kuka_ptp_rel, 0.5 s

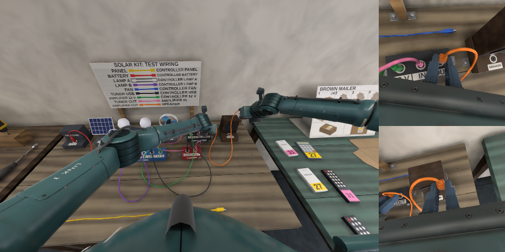R joints 97 55 -114 95 58 -44 58, 611 -302 173, 64 1 -77, 1 -100 0, 13. L joints 69 -8 -90 49 41 -50 53, 627 -123 76, 60 -22 -77, -34 -94 0, 13. Torso joints 432. Base. Camera 113 -4 567, 75 -3 -66, -5 -100 0

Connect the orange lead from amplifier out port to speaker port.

R: PTP_REL {A1 -0.11, A2 -0.17, A3 -0.02, A4 -0.39, A5 0.26, A6 0.17, A7 -0.25}
R: GRIP(0.2)
L: PTP_REL {A1 -1.84, A2 -1.52, A3 -0.29, A4 -3.85, A5 -0.72, A6 2.51, A7 -0.81}
L: GRIP(0.0)
